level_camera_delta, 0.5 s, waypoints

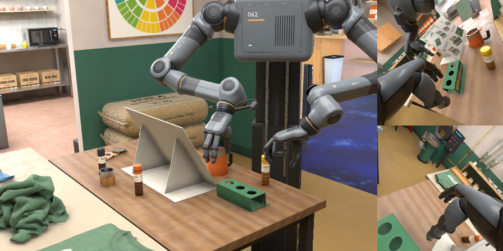R 85 467 1341, -3 100 -1, -57 -2 -82, 90, tips 17 -7 124, 28 100 124, 6 100 125, -13 40 67. L 285 492 1330, -16 99 4, 95 17 -27, 53, tips 17 -12 124, 27 -81 125, 6 -81 125, -13 -40 67. Base. Camera 1459, -1 26 96, 100 3 0

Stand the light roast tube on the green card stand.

R388421467503436497501t500500500i500499500m500500500r500500500 L490497565497497491502t500501500i500499500m500498500r500500500 B500500500
